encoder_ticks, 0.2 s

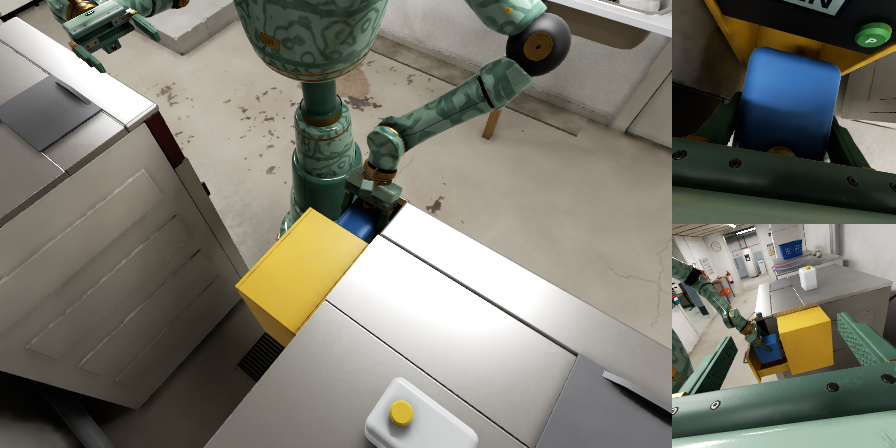R joints 14 25 -7 108 -99 87 -86, 401 -105 1330, 9 99 -7, 100 -9 -1, 110. L joints 2 68 -59 112 13 -49 -88, 294 358 1003, 51 1 -86, 1 -100 -1, 80. Torso joints 628. Camera 680 640 1774, -39 -36 -85, -61 79 -5
2208,2334,1964,3272,918,3041,1067,110,2070,2819,1375,3324,2195,1489,1047,80,628

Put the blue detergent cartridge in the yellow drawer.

2207,2335,1965,3273,919,3041,1065,110,2077,2769,1365,3248,2168,1526,1029,70,628
